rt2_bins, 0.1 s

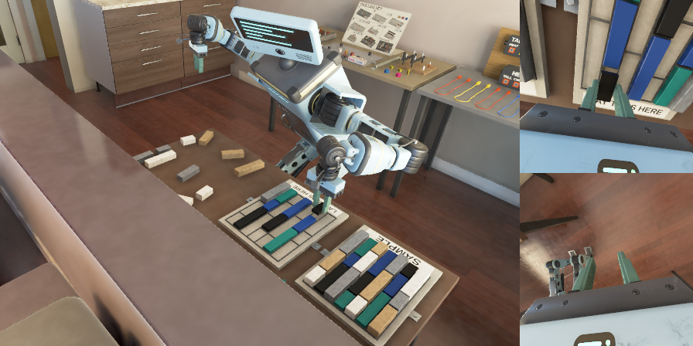R 364 -437 166, 0 1 -100, 0 -100 -1, 41. L 335 546 53, 0 0 -100, 28 -96 0, 27. Base. Camera 996 1269 842, -42 -70 -58, -88 47 6

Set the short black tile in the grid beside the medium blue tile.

0 128 128 128 128 128 128 161 128 128 127 128 128 128 207 128 128 128
